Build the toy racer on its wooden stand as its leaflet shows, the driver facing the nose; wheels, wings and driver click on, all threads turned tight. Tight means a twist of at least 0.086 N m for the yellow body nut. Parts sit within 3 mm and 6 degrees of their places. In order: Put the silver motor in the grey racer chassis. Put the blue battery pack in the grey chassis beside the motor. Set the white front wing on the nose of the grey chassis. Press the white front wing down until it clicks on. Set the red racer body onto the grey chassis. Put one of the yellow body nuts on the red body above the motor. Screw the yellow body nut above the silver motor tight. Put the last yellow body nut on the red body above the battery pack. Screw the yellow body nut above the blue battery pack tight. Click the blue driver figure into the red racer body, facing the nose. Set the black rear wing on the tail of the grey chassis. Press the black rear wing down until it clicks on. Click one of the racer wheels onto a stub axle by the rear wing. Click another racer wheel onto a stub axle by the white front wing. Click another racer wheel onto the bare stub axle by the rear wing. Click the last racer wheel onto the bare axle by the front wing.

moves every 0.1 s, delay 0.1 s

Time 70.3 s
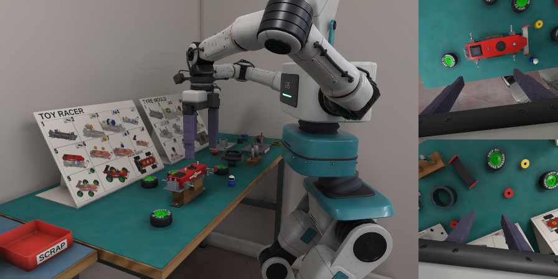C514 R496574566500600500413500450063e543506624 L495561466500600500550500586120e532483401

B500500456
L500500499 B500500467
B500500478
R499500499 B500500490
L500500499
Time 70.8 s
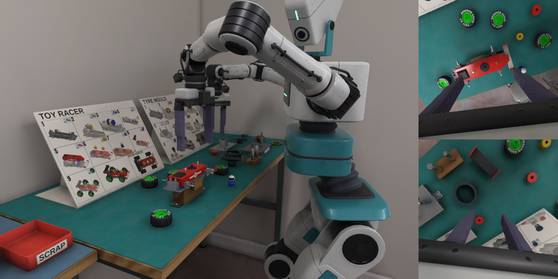C514 R507574581500600500407500464063e562506632 L491561482500600500563500578120e517483413

hold
hold
hold
L502505516500497500460
L504511532500495500460
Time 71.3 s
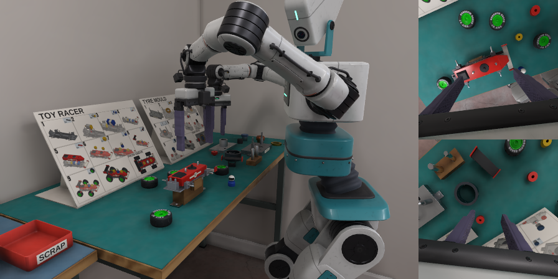C514 R507574581500600500406500465063e562506632 L491561483500600500563500577120e517484413

L506514543500493500460
L507515549500492500500e487498546
L507516551501491500460e490499549
L507518550501491501461
L506524543501493500500
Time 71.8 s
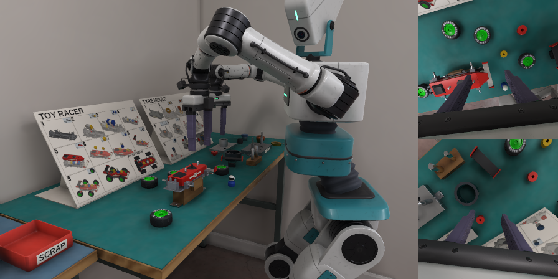C514 R507574581500600500406500465063e562506632 L494569506500600499552500585080e510483435

L505530534501495500500
L502534518
L500533506501499501500e495513510
L499520500e498505503
L500506499
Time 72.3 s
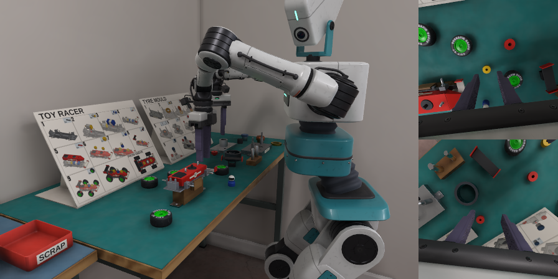C514 R507574581500600500406500465063e562506632 L496585521500600500545500590043e506491451

L500500500
hold
L499501500
L497509499
L495517498
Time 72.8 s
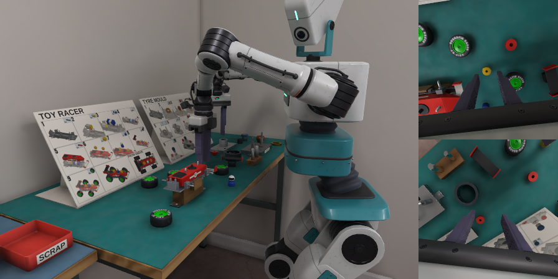C514 R507574581500600500406500465063e562506632 L496587521500600500545500590043e506491451

L497520499
L499519500
L500515500500500500500
L500511500
L500506500
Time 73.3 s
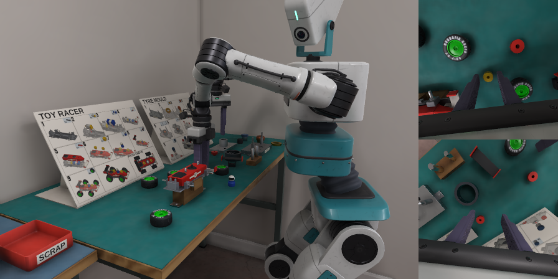C514 R507574581500600500406500465063e562506632 L494597520500600500545500590043e504497453

hold
hold
L500500500500500500479
hold
hold
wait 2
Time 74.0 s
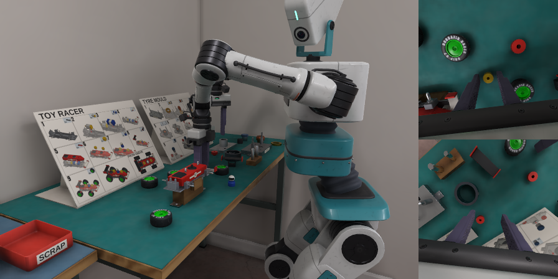C514 R507574581500600500406500465063e562506632 L494598520500600500545500590030e504498453

hold
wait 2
L500484500
L499468498500498500500e505482494
L497460490500490500500e508475487
L496460482500480500500e509474479
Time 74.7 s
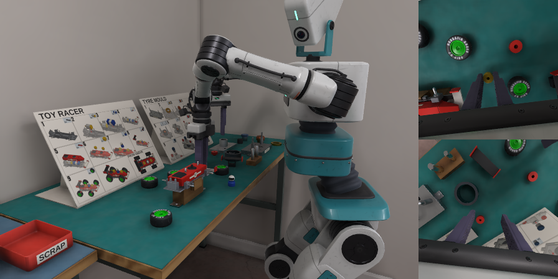C514 R507574581500600500406500465063e562506632 L494591520500600500543500590024e505494451

L494467474500471499500e509477474
L493476469500466499500e510481472
L492482466500464500500e511484472
L492483466499463500500e512484473
L493482467499463499500e513485475
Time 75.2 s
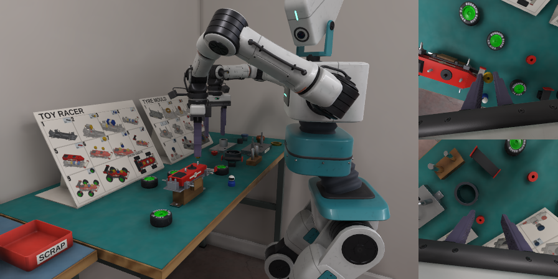C514 R507574581500600500406500465063e562506632 L491574505500600501490499600024e511482437

L492483467500463499500e514486475
L492483467500463500500e515488475
L493482467499463500500e512496472
L493483467499464500500e509503470
L492486467500464500500e509506471
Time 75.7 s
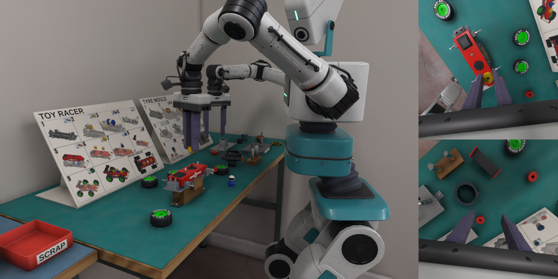C514 R507574581500600500406500465063e562506632 L487564487500600500427500568024e518476422

L493498469500467500500e507507476
L494511474499472500500e501514480
L496524485499483500500
L498529496
L500519500
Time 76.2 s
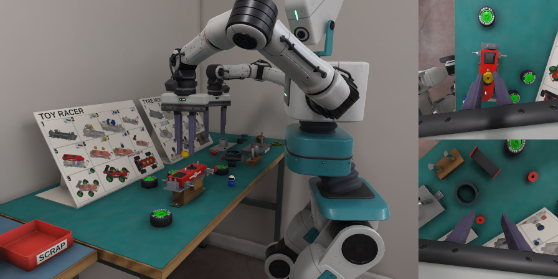C514 R507574581500600500406500465063e562506632 L484567472500600500402500520024e521481409

hold
hold
L500500500
hold
L500501501
L500502501
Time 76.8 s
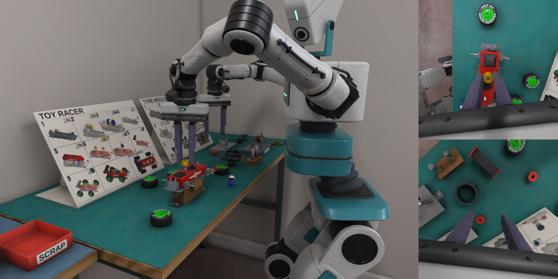C514 R507574581500600500406500465063e562506632 L484571472500600500402500520024e519483410

L500504500
L500505500
L500505500
L500505500
L501505500
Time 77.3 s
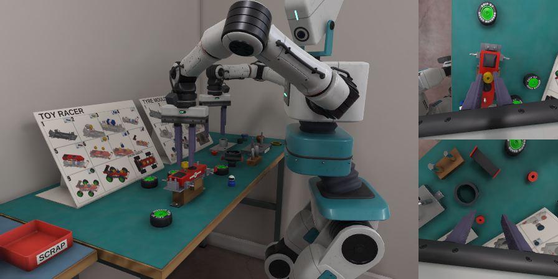C514 R507574581500600500406500465063e562506632 L484574473500600500402500520024e519484410

L501505500
hold
hold
L500501500500523499500
L500501500500546499500e498508496
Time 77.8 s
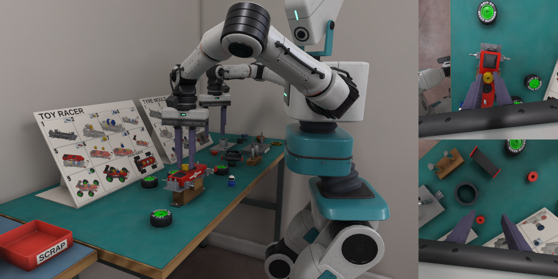C514 R507574581500600500406500465063e562506632 L484575473500600500402500520024e518485410

L500501500500553500500
L500501500500554500500
L500501500500555500500e498509496
L500501500500554500500
L500501499500554499500e498507497
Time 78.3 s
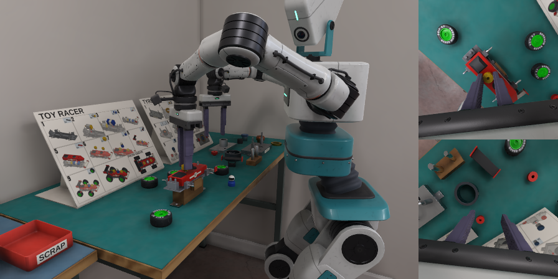C514 R507574581500600500406500465063e562506632 L484575473500600500461500592024e517490408

L500501499500554499500
L500501499500554500500
L500501500500554500500e499507498
L500501500500554500500
L500501499500554500500e499506498
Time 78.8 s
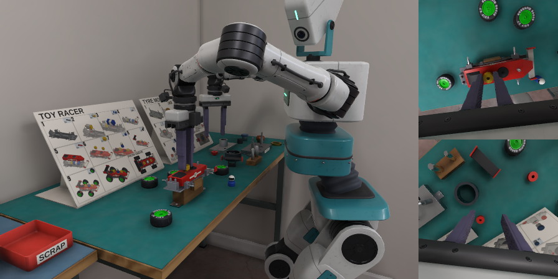C514 R507574581500600500406500465063e562506632 L484575473500600500559500581024e516494406

L500501499500554500500
L500501500500554500500
L500501500500554500500e499505499
L500501500500554500500
L500501500500554500500
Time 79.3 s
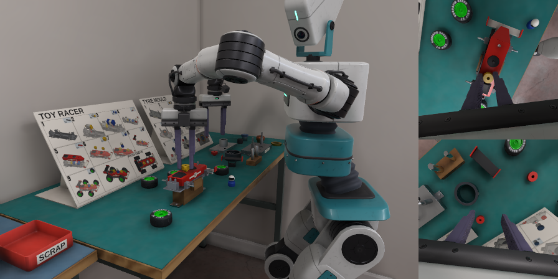C514 R507574581500600500406500465063e562506632 L484575473500600500600500491024e515497405

L500501500500554500500e499504499
L500501500500554500500
L500501500500554500500
L500501500500554500500e500504498
L500501500500555500500
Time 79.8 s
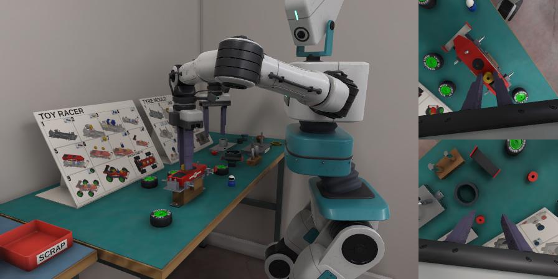C514 R507574581500600500406500465063e562506632 L484575473500600500543500410024e515501405

L500502500500555500500
L500502500500554500500e500504498
L500502500500554500500
L500502500500550500500
L500502500500531500500
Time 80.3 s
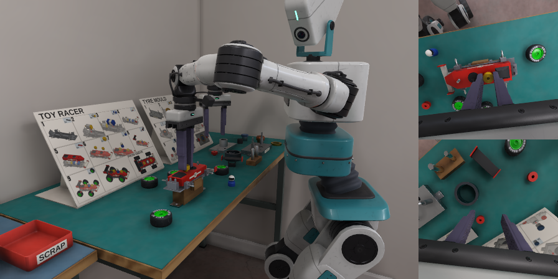C514 R507574581500600500406500465063e562506632 L484575472500600500444500417024e514503404

Le500499500
hold
hold
L500500500500500500500
hold
hold
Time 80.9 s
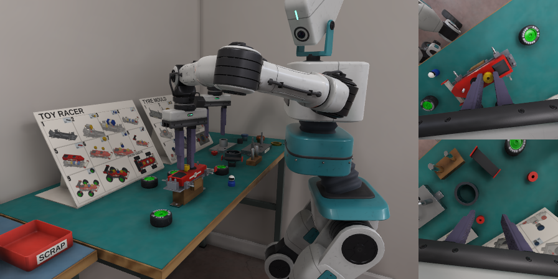C514 R507574581500600500406500465063e562506632 L484575472500600500423500436024e514503404

hold
L500500500500500500507
hold
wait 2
L500500500500498500500
L500501500500481500500
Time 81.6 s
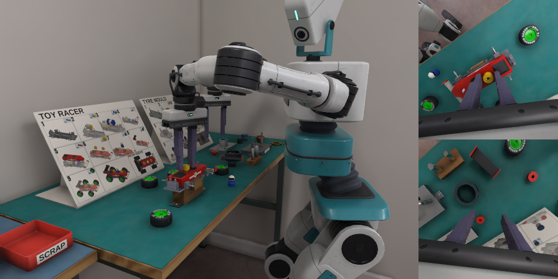C514 R507574581500600500406500465063e562506632 L484575472500600500423500436031e514503404

L500501500500460500500
L500501500500450500500e501496500
L500500500501448500500
L500499500501447500500e501496500
L500500500500447500500
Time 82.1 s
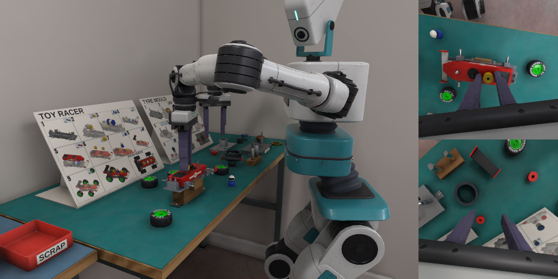C514 R507574581500600500406500465063e562506632 L484576472500600500493500400031e515503404

L500500500500447500500e500494503
L500500500500447500500
L500500500500447500500e501493502
L500500500500447500500
L500499500500447500500
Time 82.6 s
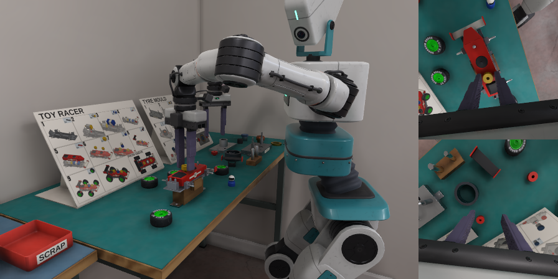C514 R507574581500600500406500465063e562506632 L484576472500600500581500441031e515500405

L500500500500447500500e501494502
L500500500500447500500
L500500501500447500500
L500500500500447499500e501494501
L500500500501447499500
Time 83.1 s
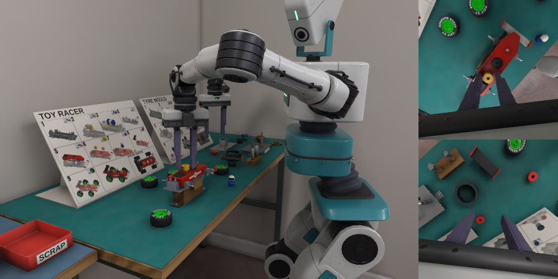C514 R507574581500600500406500465063e562506632 L484576473500600500593500538031e515497405

L500500500500447500500e502492501
L500500500500447500500
L500499500500447500500
L500500500500447500500e502492503
L500500500500448500500
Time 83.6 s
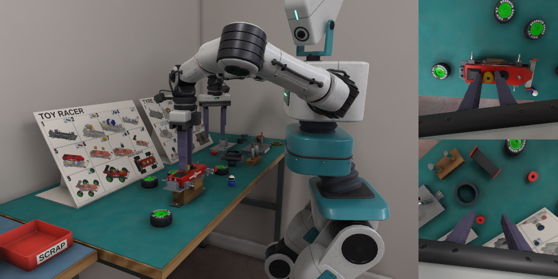C514 R507574581500600500406500465063e562506632 L484575472500600500517500599031e516494406

L501500500500448500500
L500500500500447500500e502492502
L500500500500447500500
L500499500500447500500e502490504
L500500500500447500500
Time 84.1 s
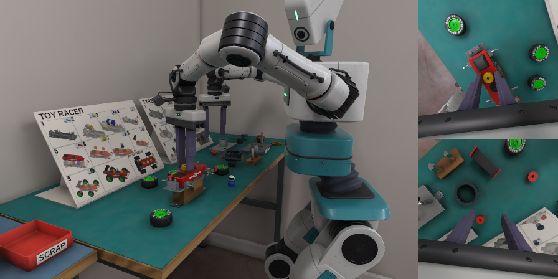C514 R507574581500600500406500465063e562506632 L484575472500600500425500567031e517489408

L500500500500447500500e503491504
L500500500501448500500
L499499500501465500500
L500500500500487500500
hold
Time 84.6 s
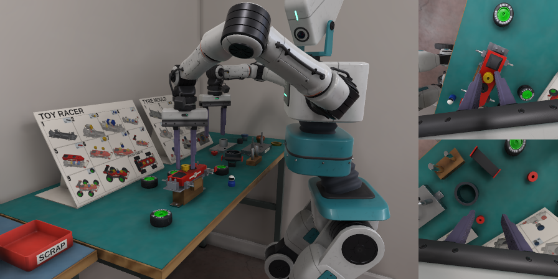C514 R507574581500600500406500465063e562506632 L484575472500600500400500491031e518485410

hold
L500500500500500500491
hold
hold
hold
L500500500500502500500
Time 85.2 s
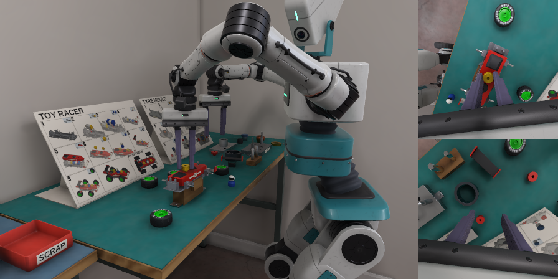C514 R507574581500600500406500465063e562506632 L484575472500600500400500490024e518485410

L500500500500519500500e499501499
L500500500500540500500
L500500500500550500500
L501500500500552500500e499507496
L501500500500553500500
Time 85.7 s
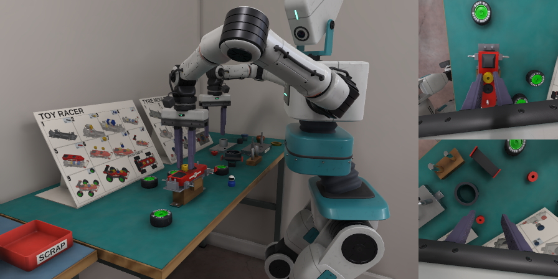C514 R507574581500600500406500465063e562505632 L484575472500600500408500540024e517487408

L501500500500553500500
L500500500500553500500e498508497
L500500500500553500500
L500500500500553500500
L500500500500553500500e498507499
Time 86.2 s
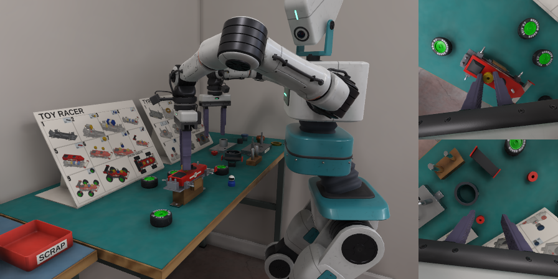C514 R507574581500600500406500465063e562505632 L484575473500600500485500599024e516492407

L500500500500553500500
L500500500500553500500e499505499
L500500499500553500500
L501500499500553500500
L501500500500553500500e499504499
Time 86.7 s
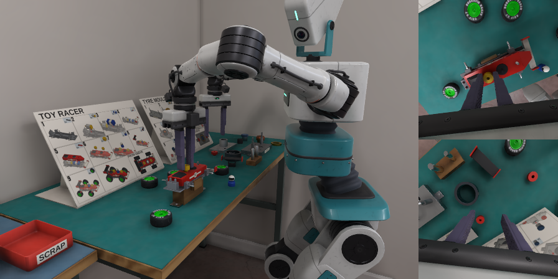C514 R507574581500600500406500465063e562506632 L484575473500600500576500565024e516496406

L501500500500553500500
L500500500500553500500
L500500500500553500500e499505499
L500500500500553500500
L500500500500553500500
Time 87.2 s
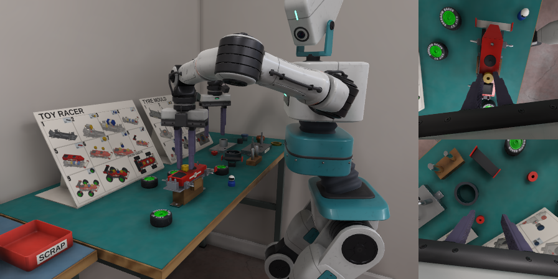C514 R507574581500600500406500465063e562506632 L484576473500600500595500470024e515499405

L500500500500553500500e500503498
L500500500500553501500
L500500500500553500500
L500501500500553500500e500504498
L500500500501553500500
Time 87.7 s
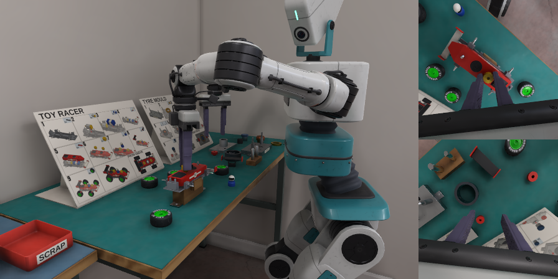C514 R507574581500600500406500465063e562506632 L484576472500600500525499403024e514502405

L500500500500553500500
L500501500500553500500e500502499
L501501500500551500500
L501501500500534500500
L500501500500514500500
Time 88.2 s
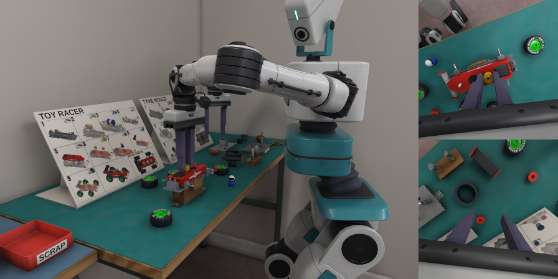C514 R507574581500600500406500465063e562506632 L484576472500600500432500427024e514503404

hold
hold
L500500500500499499507
hold
hold
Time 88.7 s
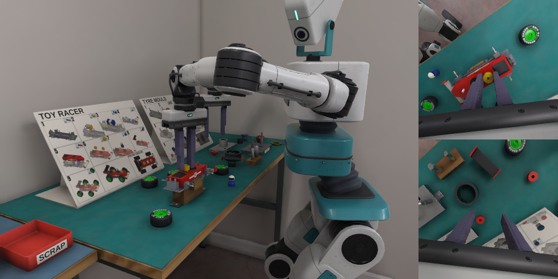C514 R507574581500600500406500465063e562506632 L484576472500600500423500436024e514504404

hold
L500500500500498500500
L500500500500482500500
L500500500500461501500e501496500
L500500500500449501500
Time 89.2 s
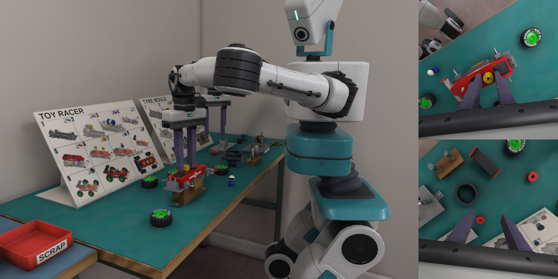C514 R507574581500600500406500465063e562506632 L484576472501600500431500428031e514504404

L500500500500447500500e501495500
L500500500500447500500
L500500500500447500500e501495501
L500500500500447500500
L500500500500447500500e501495501
